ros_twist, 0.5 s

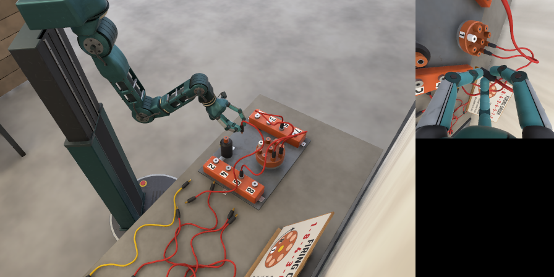R 527 -68 227, 71 -37 -59, 34 -55 76, 12, tips 0 -12 152, 17 10 153, -10 6 149. Base. Camera 468 -910 1180, -5 64 -77, 100 -1 -8

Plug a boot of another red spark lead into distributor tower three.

twist: {linear: {x: 0.193, y: -0.005, z: -0.089}, angular: {x: -0.01, y: 0.02, z: 0.00}}
gripper: {position: 0.000}
thumb: {thumb_x: 0.000, thumb_y: 0.000, thumb_z: 0.000}
index: {index_x: 0.000, index_y: 0.000, index_z: 0.000}
middle: {middle_x: 0.000, middle_y: 0.000, middle_z: 0.000}
cmd_vel: {linear: {x: 0.000, y: 0.000}, angular: {z: 0.000}}
